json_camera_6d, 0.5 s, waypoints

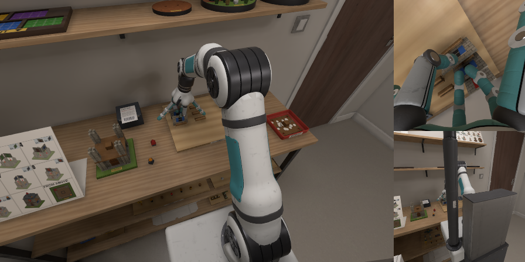R -84 -93 894, -20 61 77, -31 -78 54, 19, tips 0 -17 146, 112 -36 130, 10 14 146, -11 14 146, -113 -37 129. Base. Head -18 49. Camera 717, 0 -65 -76
{"arm": {"position": [-0.084, -0.093, 0.894], "rotation": [-0.930, 0.131, -0.344, -0.311, -0.781, 0.542], "gripper": 0.019, "thumb": [0.000, -0.017, 0.146], "index": [0.112, -0.036, 0.130], "middle": [0.010, 0.014, 0.146], "ring": [-0.011, 0.014, 0.146], "little": [-0.113, -0.037, 0.129]}, "base": [0.000, 0.000, 0.000], "head": [-0.309, 0.862]}

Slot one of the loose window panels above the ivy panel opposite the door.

{"arm": {"position": [-0.085, -0.079, 0.914], "rotation": [-0.928, 0.131, -0.350, -0.318, -0.767, 0.556], "gripper": 0.009, "thumb": [0.000, -0.012, 0.146], "index": [0.113, -0.037, 0.129], "middle": [0.007, 0.011, 0.146], "ring": [-0.008, 0.011, 0.146], "little": [-0.114, -0.037, 0.128]}, "base": [0.000, 0.000, 0.000], "head": [-0.306, 0.861]}
